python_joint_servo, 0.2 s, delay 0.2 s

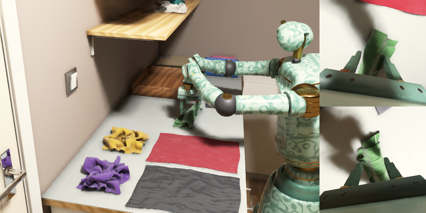R joints 95 17 -67 80 128 -137 34, 582 -80 66, 0 0 -100, -98 21 0, 58. L joints 99 13 -74 75 127 -129 16, 591 58 65, -1 0 -100, 100 -1 -1, 59. Torso joints 193. Base. Camera 466 1579 740, 16 -91 -39, -98 -19 3
right.servo_j([1.656, 0.289, -1.175, 1.404, 2.239, -2.396, 0.593])
right.gripper.move(0.058)
left.servo_j([1.735, 0.234, -1.288, 1.308, 2.218, -2.253, 0.273])
left.gripper.move(0.059)
torso.move(0.193)
base.move(0.000, 0.000, 0.000)

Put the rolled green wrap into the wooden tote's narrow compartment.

right.servo_j([1.632, 0.284, -1.162, 1.434, 2.223, -2.401, 0.523])
right.gripper.move(0.061)
left.servo_j([1.716, 0.220, -1.280, 1.326, 2.193, -2.258, 0.213])
left.gripper.move(0.062)
